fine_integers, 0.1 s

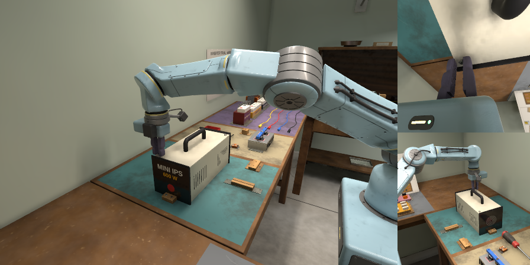R 663 266 932, -1 0 -100, -100 0 1, 13. Camera 277 684 1209, 48 -79 -37, -86 -52 -1
66297,26556,93183,22132,-22234,-113,1262

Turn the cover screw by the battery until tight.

65782,27184,93185,22189,-22251,-66,1262
